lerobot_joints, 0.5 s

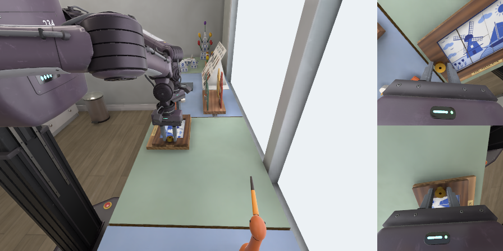R joints 88 -17 -111 75 -69 3 97, 370 151 50, 0 0 -100, -100 7 0, 33. L joints 79 78 -102 113 -70 -11 -96, 370 362 49, 0 0 -100, -63 -78 0, 34. Torso joints 711. Base. Camera 494 -423 482, -6 84 -54, 100 5 -4
{"right_j1.pos": 88.0, "right_j2.pos": -17.0, "right_j3.pos": -111.5, "right_j4.pos": 75.3, "right_j5.pos": -69.3, "right_j6.pos": 3.1, "right_j7.pos": 97.4, "right_grip.pos": 30, "left_j1.pos": 79.1, "left_j2.pos": 78.1, "left_j3.pos": -101.6, "left_j4.pos": 112.8, "left_j5.pos": -70.3, "left_j6.pos": -10.7, "left_j7.pos": -95.7, "left_grip.pos": 31, "t1.pos": 711.4, "forward.pos": 0.0, "left.pos": 0.0, "turn_left.pos": 0.0}

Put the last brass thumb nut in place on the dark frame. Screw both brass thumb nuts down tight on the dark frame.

{"right_j1.pos": 94.2, "right_j2.pos": -19.4, "right_j3.pos": -117.8, "right_j4.pos": 77.3, "right_j5.pos": -62.3, "right_j6.pos": 9.8, "right_j7.pos": 39.5, "right_grip.pos": 30, "left_j1.pos": 81.2, "left_j2.pos": 78.5, "left_j3.pos": -103.5, "left_j4.pos": 113.3, "left_j5.pos": -69.9, "left_j6.pos": -10.5, "left_j7.pos": -32.9, "left_grip.pos": 31, "t1.pos": 710.0, "forward.pos": -0.2, "left.pos": 0.2, "turn_left.pos": 0.0}
